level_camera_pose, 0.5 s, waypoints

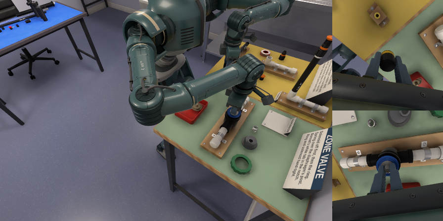R 229 533 430, 7 99 9, -56 11 -82, 11. L 248 526 672, 0 100 0, -7 0 -100, 29. Base. Camera 638, -4 77 63, 100 6 0
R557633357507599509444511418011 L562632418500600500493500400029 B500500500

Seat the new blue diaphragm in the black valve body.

R557635357507599509444512418000 L562631418500600500493500400000
